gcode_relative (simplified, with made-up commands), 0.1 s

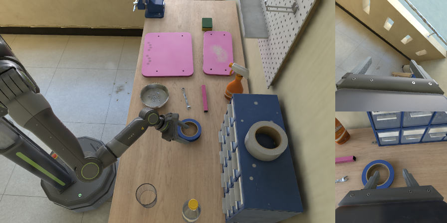R 512 -564 59, 52 -51 -69, -70 -72 0, 66. L 458 625 546, 48 48 -73, 88 -32 36, 110. Camera 161 -888 1002, 33 42 -84, 75 -66 -3

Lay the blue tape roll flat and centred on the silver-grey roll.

T1 G91 G1 X3.4 Y-3.1 Z-6.7 A0.2 B-0.2 C0.3 S66.2
T2 G91 G1 X-0.4 Y0.1 Z0.0
